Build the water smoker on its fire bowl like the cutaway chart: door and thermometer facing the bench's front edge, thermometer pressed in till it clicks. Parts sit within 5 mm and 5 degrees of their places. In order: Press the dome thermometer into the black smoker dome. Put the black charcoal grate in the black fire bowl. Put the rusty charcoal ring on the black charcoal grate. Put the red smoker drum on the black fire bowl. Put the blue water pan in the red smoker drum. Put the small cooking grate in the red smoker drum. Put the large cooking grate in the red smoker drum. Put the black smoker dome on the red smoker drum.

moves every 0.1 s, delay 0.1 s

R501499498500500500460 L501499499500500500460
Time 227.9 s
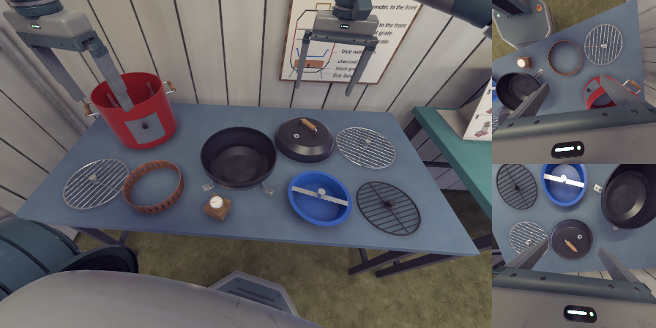C552 R552575379500600500404500528128e603520311 L413566350500600500404500528128e349522300

R497500496500500500460 L500503498500500500460
R492502491500500500460 L498509498500501500460e498511502
R481506482500501500475 L492522496500502500460e493523498
R470511471 L486537495500503500460e489536494
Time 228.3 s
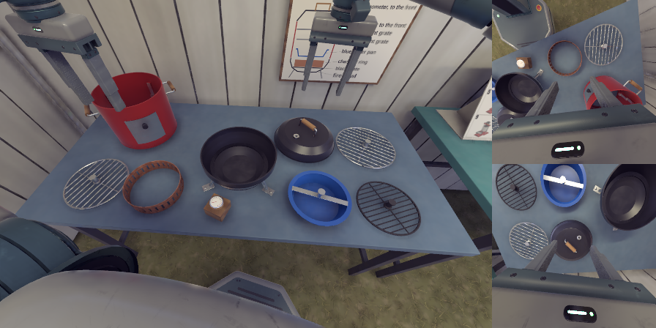C552 R551575377500600500404500528070e603520311 L413568350500600500404500529067e348523300

R460514463500502500500 L480548494500504500479e485544487
R455516457500502500500 L475554492501505500500
R452516456500502501500 L476556493501506500500
R452516455500502501500 L480559493501506500500
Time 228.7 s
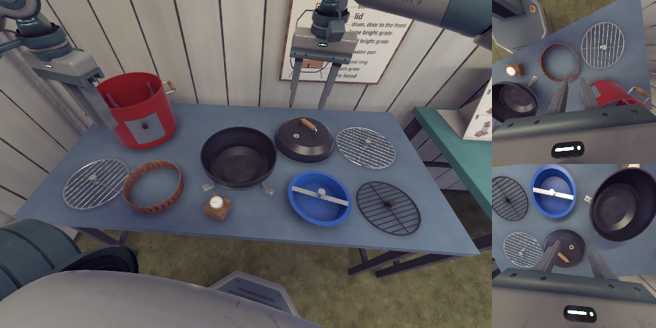C552 R538580366501600500405501531067e603520311 L406584348500600500406500533030e344537297

R451515455500503501500 L486561495500506501500
R451515455 L490563496500506501500
R450514456499503501500e473499511 L494560497500506501500
R449513456499503501500 L497556498501505500500
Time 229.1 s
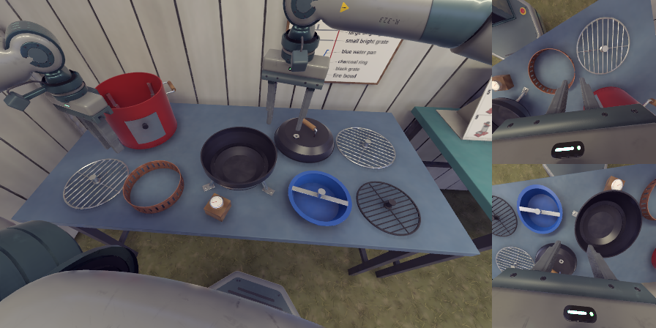C552 R519586350500600501406500534067e597521315 L401608347500600499409500541030e340550289

R449511457499503501500 L499545498501504500500
R449509457500503500500 L500533498
R448509458500503500500 L500519498
R447509458500503500500
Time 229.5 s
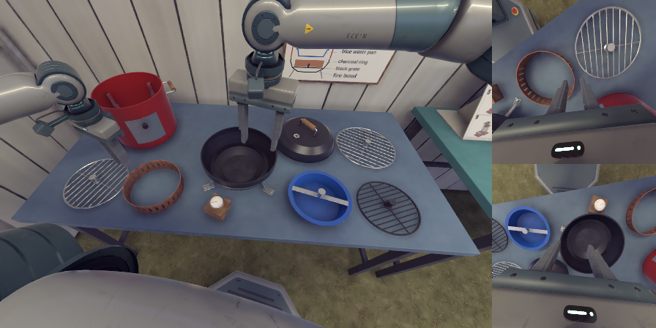C552 R502590336501600501407501537067e585519319 L401621347499600500410500544030e340552288

R448514459499503501500
R450520461e452505510
R455530465499502501500
R461541471500502501500 L501498500500501500500
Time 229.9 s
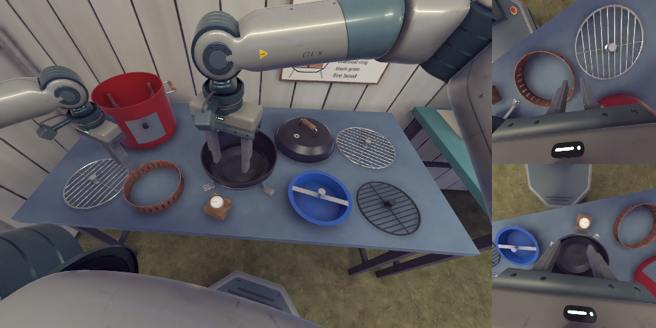C552 R485596323501600500408501540067e569520322 L401622347500600500410500544030e340552288

R471549478500502501500
R482553485500502501500 L501499499
R491546491
R496534495
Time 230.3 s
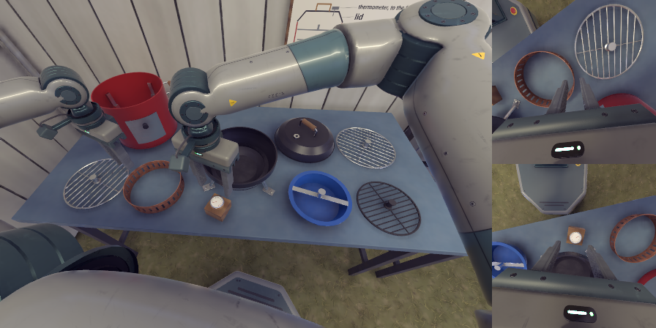C552 R477611318500600500409501542067e561527324 L401622347500600500411500545030e341552288

R499520498
hold
hold
hold
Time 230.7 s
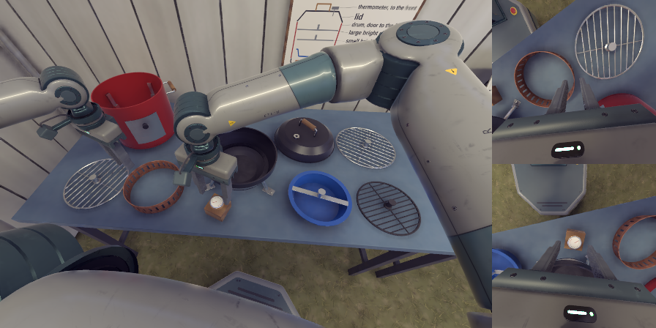C552 R476619317500600500409500542067e559533326 L401622347500600500411500545030e340552288

hold
hold
hold
R501498498 L501497499
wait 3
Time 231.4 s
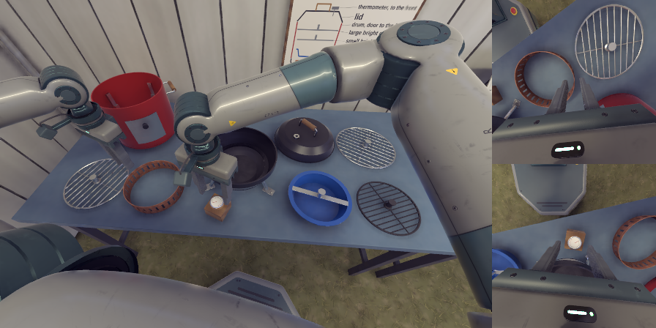C552 R476618317500600500409500542067e559533326 L401621347500600500411500545030e340552288

R500500499
R500507499
R500516499
R500526500
R500532500
